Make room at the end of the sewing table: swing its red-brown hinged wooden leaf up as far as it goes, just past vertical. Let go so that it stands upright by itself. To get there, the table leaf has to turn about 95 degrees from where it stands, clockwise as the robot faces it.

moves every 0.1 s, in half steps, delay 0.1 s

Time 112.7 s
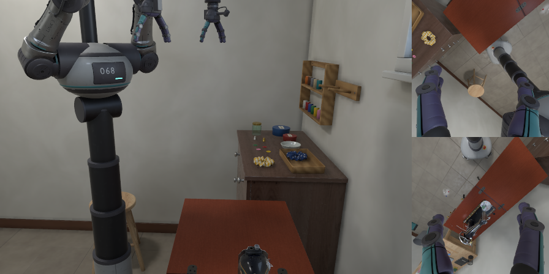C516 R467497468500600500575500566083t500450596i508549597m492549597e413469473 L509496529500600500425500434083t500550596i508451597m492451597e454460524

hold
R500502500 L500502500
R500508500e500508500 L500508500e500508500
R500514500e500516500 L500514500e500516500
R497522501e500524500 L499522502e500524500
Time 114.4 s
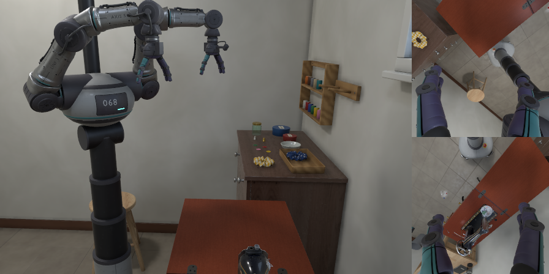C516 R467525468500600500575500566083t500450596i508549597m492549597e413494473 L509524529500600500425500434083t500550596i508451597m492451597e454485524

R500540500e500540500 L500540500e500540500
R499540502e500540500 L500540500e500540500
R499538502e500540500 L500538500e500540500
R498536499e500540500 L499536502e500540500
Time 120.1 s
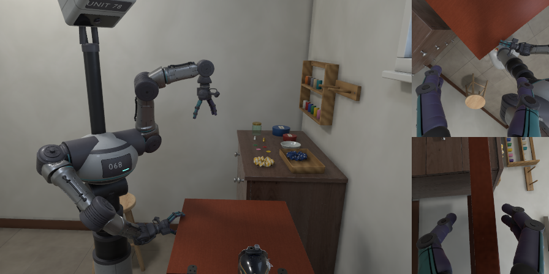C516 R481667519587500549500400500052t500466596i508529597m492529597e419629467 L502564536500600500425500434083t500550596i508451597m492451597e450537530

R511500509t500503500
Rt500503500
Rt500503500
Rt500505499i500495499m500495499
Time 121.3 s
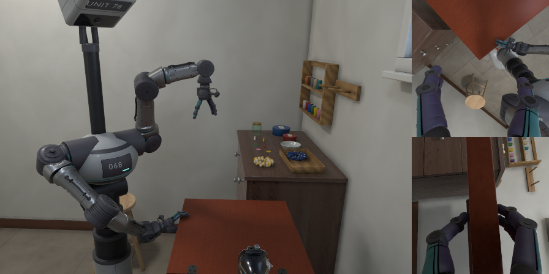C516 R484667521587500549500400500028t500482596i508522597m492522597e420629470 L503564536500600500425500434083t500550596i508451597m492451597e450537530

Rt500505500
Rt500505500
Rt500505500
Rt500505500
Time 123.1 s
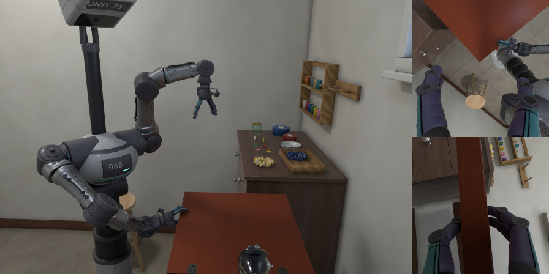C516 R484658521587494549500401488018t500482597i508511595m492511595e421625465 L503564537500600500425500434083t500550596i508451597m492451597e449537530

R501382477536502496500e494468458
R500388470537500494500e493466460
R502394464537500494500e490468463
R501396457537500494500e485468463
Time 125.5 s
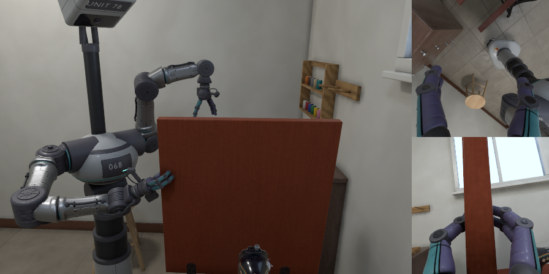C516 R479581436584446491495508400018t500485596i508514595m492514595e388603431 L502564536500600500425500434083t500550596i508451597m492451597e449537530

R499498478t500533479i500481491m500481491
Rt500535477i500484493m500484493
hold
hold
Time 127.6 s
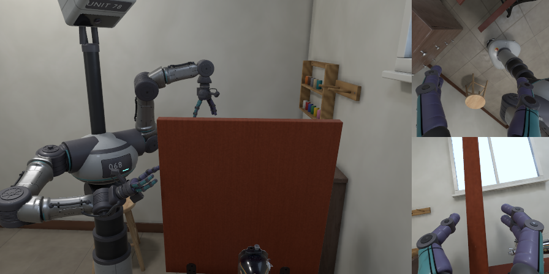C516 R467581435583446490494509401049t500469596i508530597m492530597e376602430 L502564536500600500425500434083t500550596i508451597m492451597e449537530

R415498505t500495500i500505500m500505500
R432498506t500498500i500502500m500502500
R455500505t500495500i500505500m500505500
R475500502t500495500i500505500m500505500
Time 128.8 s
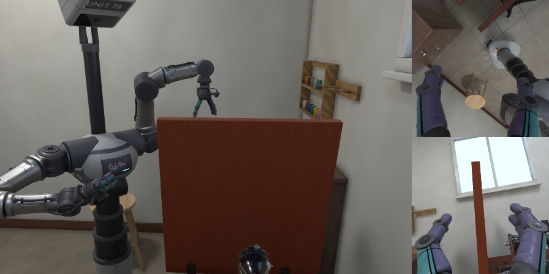C516 R445581436583446490494509401067t500460596i508539597m492539597e355600433 L502564536500600500425500434083t500550596i508451597m492451597e449537530

hold
hold
hold
hold
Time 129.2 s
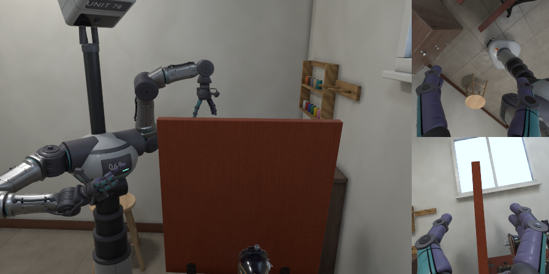C516 R445581436583446490494509401067t500460596i508539597m492539597e355600433 L502564536500600500425500434083t500550596i508451597m492451597e449537530

done
